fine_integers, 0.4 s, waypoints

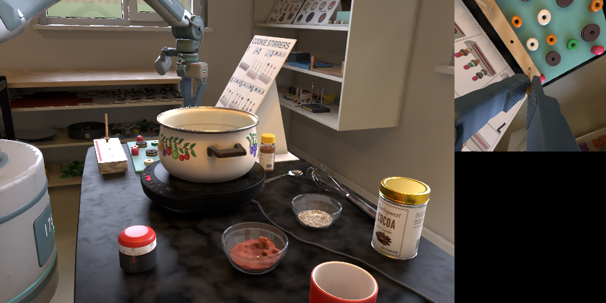R 543 492 125, 0 1 -100, -67 74 0, 4. Base. Camera 284 -710 397, 29 90 -32, 95 -30 2
54334,49239,12505,-11306,29238,68,439,0,0,0

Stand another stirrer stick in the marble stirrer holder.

49891,46582,16622,-11303,29249,38,0,4,5,5
